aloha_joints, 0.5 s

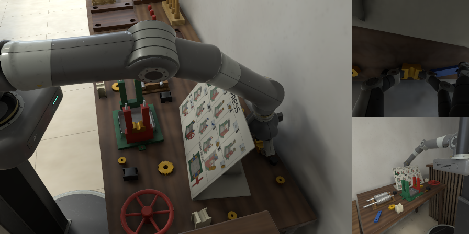R joints -6 78 24 56 -42 45 -88, 785 233 25, 18 11 -98, -30 95 5, 29, tips 0 -25 175, 30 118 163, 0 27 177, -30 118 162. Torso joints 883. Base. Camera 532 -427 845, -6 68 -73, 100 9 0
[-0.096, 1.357, 0.412, 0.983, -0.733, 0.789, -1.541, 0.19, 0.000, -0.025, 0.175, 0.030, 0.118, 0.163, 0.000, 0.027, 0.177, -0.030, 0.118, 0.162, 0.883, 0.000, 0.000, 0.000]

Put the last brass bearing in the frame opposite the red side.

[-0.092, 1.348, 0.414, 0.991, -0.731, 0.791, -1.543, 0.10, 0.000, -0.013, 0.171, 0.030, 0.104, 0.172, 0.000, 0.008, 0.171, -0.030, 0.103, 0.173, 0.883, 0.000, 0.000, 0.000]
